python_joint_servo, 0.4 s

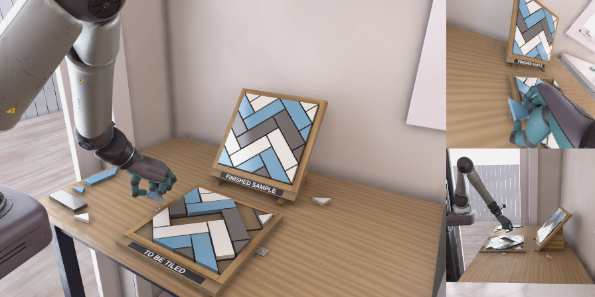R joints 66 47 56 138 51 -51 -39, 414 -113 51, 11 10 -99, 69 -73 1, 20, tips 17 22 107, 17 69 108, 7 45 65, -10 42 58, -22 41 52. Torso joints 733. Base. Camera -192 -581 501, 84 38 -40, 41 -91 0
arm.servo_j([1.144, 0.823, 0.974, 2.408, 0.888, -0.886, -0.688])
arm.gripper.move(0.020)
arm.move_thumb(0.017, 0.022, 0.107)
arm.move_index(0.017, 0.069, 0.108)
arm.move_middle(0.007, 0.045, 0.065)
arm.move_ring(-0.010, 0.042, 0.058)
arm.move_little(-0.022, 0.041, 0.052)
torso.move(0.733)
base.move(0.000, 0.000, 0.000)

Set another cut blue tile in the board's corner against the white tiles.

arm.servo_j([1.405, 0.814, 0.917, 2.615, 0.648, -0.940, -0.542])
arm.gripper.move(0.005)
arm.move_thumb(0.015, 0.025, 0.106)
arm.move_index(0.018, 0.064, 0.106)
arm.move_ring(-0.011, 0.042, 0.058)
arm.move_little(-0.021, 0.040, 0.053)
torso.move(0.734)
